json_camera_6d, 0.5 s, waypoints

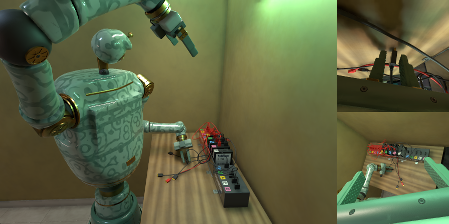R 47 -209 597, 54 47 69, 45 54 -72, 110. L 112 296 1156, 19 91 -37, 96 -26 -14, 25. Base. Camera 700, -2 -94 -34
{"right": {"position": [0.047, -0.209, 0.597], "rotation": [0.711, -0.699, -0.080, 0.447, 0.536, -0.716], "gripper": 0.110}, "left": {"position": [0.112, 0.296, 1.156], "rotation": [0.226, 0.330, 0.917, 0.956, -0.257, -0.143], "gripper": 0.025}, "base": [0.000, 0.000, 0.000]}

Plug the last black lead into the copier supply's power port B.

{"right": {"position": [0.047, -0.209, 0.597], "rotation": [0.711, -0.699, -0.080, 0.447, 0.536, -0.716], "gripper": 0.110}, "left": {"position": [0.112, 0.291, 1.153], "rotation": [0.216, 0.338, 0.916, 0.958, -0.255, -0.131], "gripper": 0.000}, "base": [0.000, 0.000, 0.000]}
